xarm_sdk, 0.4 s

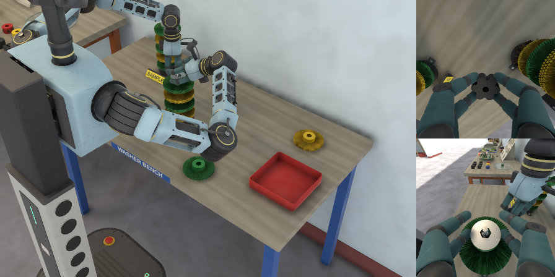R 468 6 252, -13 87 -47, 99 15 0, 45, tips 19 -32 131, 19 30 130, -19 33 131, -19 -34 131. L 556 123 167, -1 0 -100, -73 -69 1, 23, tips 19 21 129, 19 -18 130, -19 -20 130, -19 18 130. Base. Camera -528 -1114 1244, 54 53 -66, 69 -72 0
right.set_servo_cartesian([468.3, 6.2, 252.4, 179.9, -62.1, 98.9])
right.set_gripper_position(346)
right.move_thumb(18.6, -31.7, 130.9)
right.move_index(18.6, 29.9, 130.5)
right.move_middle(-18.6, 33.1, 130.8)
right.move_ring(-18.6, -33.8, 131.4)
left.set_servo_cartesian([555.9, 123.0, 166.9, 179.6, 0.4, -46.8])
left.set_gripper_position(173)
left.move_thumb(19.0, 20.6, 129.4)
left.move_index(18.6, -18.3, 129.8)
left.move_middle(-18.6, -20.0, 130.0)
left.move_ring(-18.6, 18.4, 130.0)
base.move(0.0, 0.0, 0.0)

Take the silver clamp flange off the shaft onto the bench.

right.set_servo_cartesian([468.5, 5.6, 252.6, 180.8, -61.8, 98.0])
right.set_gripper_position(27)
right.move_thumb(18.6, -21.2, 127.9)
right.move_index(18.6, 15.1, 125.3)
right.move_middle(-18.6, 14.9, 125.5)
right.move_ring(-18.6, -14.8, 125.3)
left.set_servo_cartesian([570.4, 142.3, 65.8, 180.0, -0.1, -66.6])
left.set_gripper_position(58)
left.move_thumb(19.0, -5.5, 117.2)
left.move_index(18.6, 21.1, 104.0)
left.move_middle(-18.6, 19.8, 104.2)
left.move_ring(-18.6, -20.3, 105.1)
base.move(-0.1, -0.2, 0.0)
